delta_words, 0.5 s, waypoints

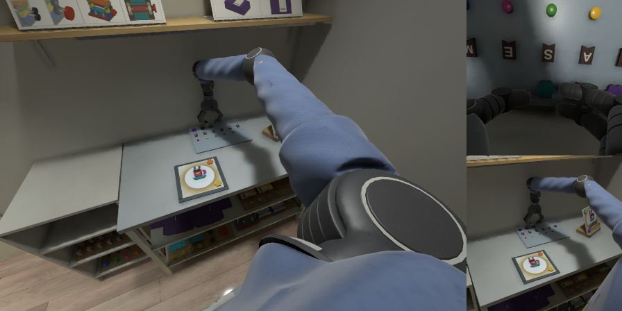R -150 653 997, -1 100 2, -93 0 -36, 35, tips 0 -29 159, 15 28 160, -15 28 160. Camera 1490, 0 69 72, 100 0 0

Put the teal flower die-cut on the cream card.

R left 1 down 26 away 1 tipaway 1 open 1t500499500i500500500m500500500
